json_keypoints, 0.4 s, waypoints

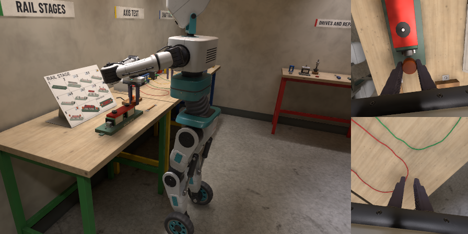R 405 -414 122, 0 0 -100, -77 -64 0, 22. L 360 144 76, 0 0 -100, 100 10 0, 34. Base. Camera -499 1332 588, 40 -83 -38, -89 -45 5
{"right": {"points": [404.8, -414.4, 242.2, 420.9, -400.9, 122.2, 388.2, -427.9, 122.2]}, "left": {"points": [360.0, 144.0, 196.0, 386.9, 146.7, 75.9, 332.7, 141.3, 76.0]}, "base": [0.0, 0.0, 0.000]}

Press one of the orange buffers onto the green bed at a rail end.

{"right": {"points": [404.1, -414.7, 242.4, 420.7, -400.9, 122.5, 387.9, -427.9, 122.3]}, "left": {"points": [360.0, 144.1, 175.9, 382.2, 146.3, 55.9, 337.8, 141.8, 55.9]}, "base": [0.0, 0.0, -0.001]}
